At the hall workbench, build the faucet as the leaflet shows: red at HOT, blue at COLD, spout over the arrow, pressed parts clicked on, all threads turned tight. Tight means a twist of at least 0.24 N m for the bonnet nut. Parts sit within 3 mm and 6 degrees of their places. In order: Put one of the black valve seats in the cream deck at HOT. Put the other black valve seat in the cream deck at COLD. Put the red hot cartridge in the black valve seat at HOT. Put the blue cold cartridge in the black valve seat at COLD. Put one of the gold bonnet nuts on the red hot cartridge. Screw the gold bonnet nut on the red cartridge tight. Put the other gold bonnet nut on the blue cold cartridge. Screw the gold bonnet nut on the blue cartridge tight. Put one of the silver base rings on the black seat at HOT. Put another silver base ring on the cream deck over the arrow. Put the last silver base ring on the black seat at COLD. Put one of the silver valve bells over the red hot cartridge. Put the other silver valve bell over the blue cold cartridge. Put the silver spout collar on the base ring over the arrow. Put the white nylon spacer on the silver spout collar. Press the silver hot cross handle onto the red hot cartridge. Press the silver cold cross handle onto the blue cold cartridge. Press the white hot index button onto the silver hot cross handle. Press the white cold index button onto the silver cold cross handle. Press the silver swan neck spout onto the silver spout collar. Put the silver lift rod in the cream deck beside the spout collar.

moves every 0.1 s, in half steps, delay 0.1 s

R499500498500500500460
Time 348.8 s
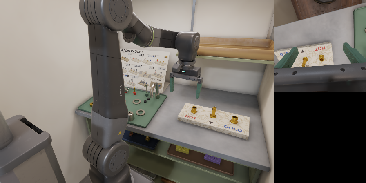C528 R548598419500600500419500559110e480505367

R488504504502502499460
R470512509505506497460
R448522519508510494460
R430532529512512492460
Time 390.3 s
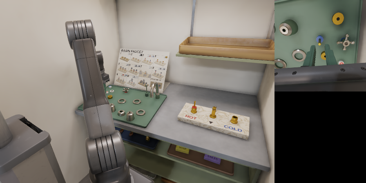C528 R437631496501600500414501552022e446526416

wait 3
R502498499
R503498498
hold
hold
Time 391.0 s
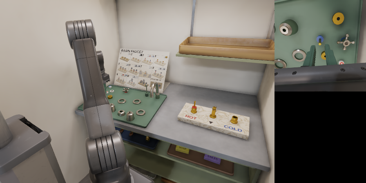C528 R437631496501600500414501552022e446526416

hold
R502514499
R503532498
R503544498
R501548497
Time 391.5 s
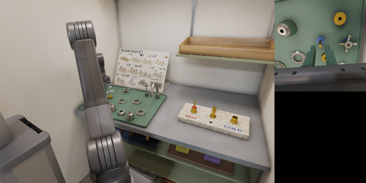C528 R438637496501600500414500552022e446528419

R501542497
R501530497
R501514497
hold
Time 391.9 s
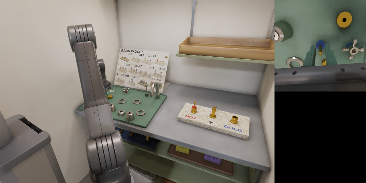C528 R438645496501600500414501552022e445531422

R501498497
R501498497501500502478
hold
R501498497500500500500
hold
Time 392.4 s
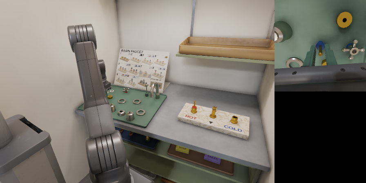C528 R438645496500600500414500552020e445531421

hold
hold
hold
hold
R503476498
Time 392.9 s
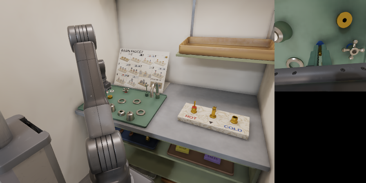C528 R438645496500600500414500552007e445531421

R509456492
R531442474
R554442455
R570448442
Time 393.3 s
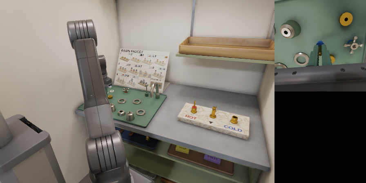C528 R444634491500600500414500552007e449524414

R576460438
R579464436
R579464436
R579466436
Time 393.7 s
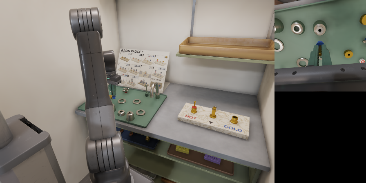C528 R461626477500600501414499552007e458515401

R582468436
R584472439
R587474443
R589478446
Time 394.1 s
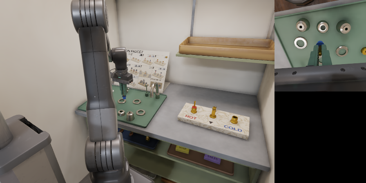C528 R479620464500600500414499552007e466509388

R592480446
R593484448
R595488451
R596492456
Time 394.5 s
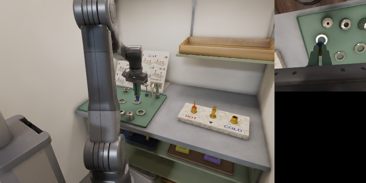C528 R499616453500600500414499552007e472507381

R597496457
R599498461
R599498461
R599500461
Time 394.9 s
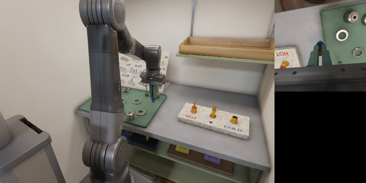C528 R520616444499600500414499552007e478507379

R600500462
R602502464
R601504467
R602504471
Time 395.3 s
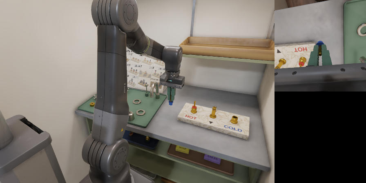C528 R542616436499600500414499552007e486508381

R603506473
R602508476
R602510478
R603512480
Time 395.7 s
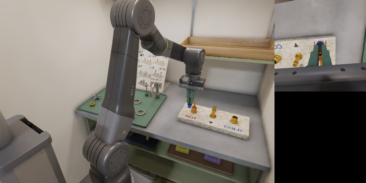C528 R565618431499600500414499552007e499513385

R602512483
R602514486
R601516488
R602516490
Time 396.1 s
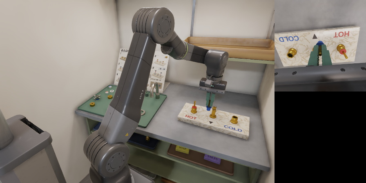C528 R588622427499600500414499552007e514521390

R602516490
R600516490
R594518491
R571520494
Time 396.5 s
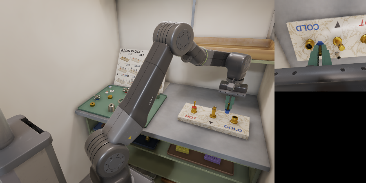C528 R610626425499600500414499552007e530533393

R545520495
R518510498
hold
hold
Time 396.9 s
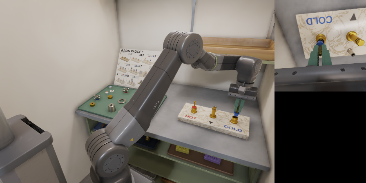C528 R616629425500600500414500552007e535537394

R497498499
hold
R496498501
R494498502
hold
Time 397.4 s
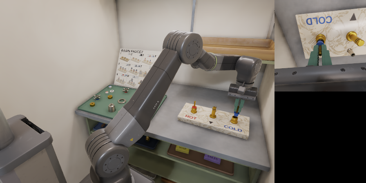C528 R616629425500600500414500552007e535537394

hold
hold
R497506499499500498500
R497514499
R497518499501500497500
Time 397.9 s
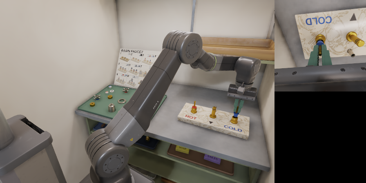C528 R616631425500600500414501552007e535538394

R497518499
R497516499
R497516499
R497510499
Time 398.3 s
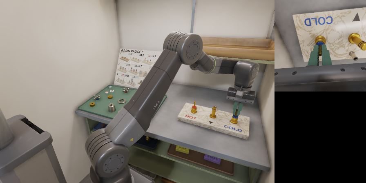C528 R616635425501600500414501552007e535539395

hold
hold
R497498499500500500510
hold
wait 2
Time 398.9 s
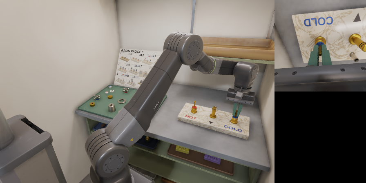C528 R616635425501600500414501552007e536539395

hold
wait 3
R497476499
R494452502
R474432511
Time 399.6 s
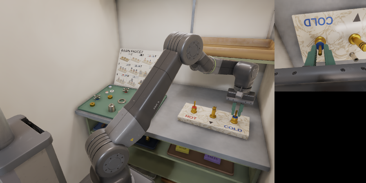C528 R616632425501600500414501552017e534537394

R448426524
R426432537
R415446542500500500527
R407460545
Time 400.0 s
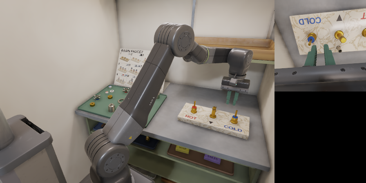C528 R604618431502600500414501552017e522527393

R404472547
R402482548
R401490546
R401496546
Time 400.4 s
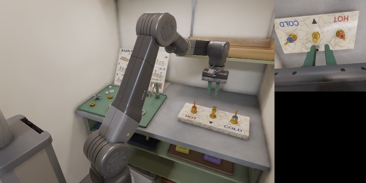C528 R583612442502600500414501552042e508520394

R402498548
R402500548
R402498548
R401498546
